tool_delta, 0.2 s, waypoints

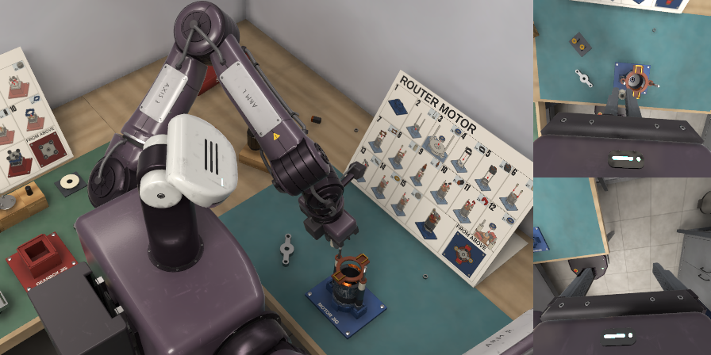R 408 931 352, 0 100 0, 59 0 -81, 110. L 129 1062 770, 20 97 16, 62 0 -78, 12. Base. Camera 1269, 0 75 66, 100 0 0

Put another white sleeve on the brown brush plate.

R500500500500500500500 L503501501500500500489 B500500500
